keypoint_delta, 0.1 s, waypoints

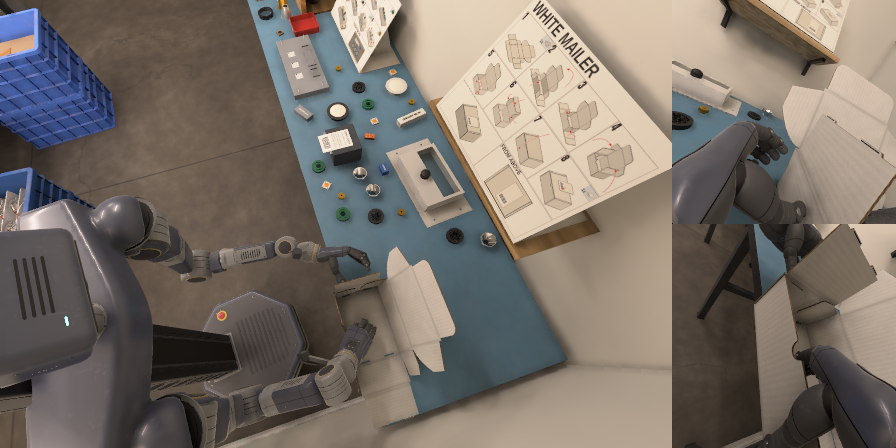R 36 1006 25, 16 98 -10, 36 3 93, 96, tips 15 -12 123, 21 101 126, 4 107 125, -13 107 122, -28 104 102. L 45 950 219, 64 29 -71, -77 24 -59, 61, tips 15 -8 124, 21 -84 125, 4 -84 125, -12 -85 122, -27 -84 111. Base. Camera 1824, -2 93 38, 100 2 0

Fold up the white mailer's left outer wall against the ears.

R501512504497494498487506479t500501500i504491502m500500500r500500500l500500500 L501501500497501496504499502t501503500i500500500m500500500r500499500l499497499 B501500500
